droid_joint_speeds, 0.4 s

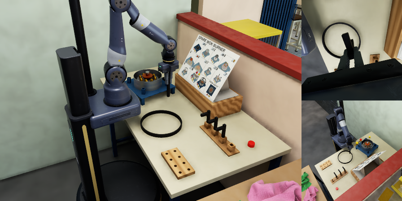R joints 15 13 116 -2 51 70, 344 -79 241, -1 -2 -100, 99 11 -1, 14. Torso joints 583. Base. Camera -369 -1248 965, 39 76 -53, 88 -47 -2

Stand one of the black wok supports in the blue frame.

[-0.75, -0.14, 0.25, 0.01, -0.11, 1.47, 1.00, 0.000, 0.000, 0.000, 0.000]
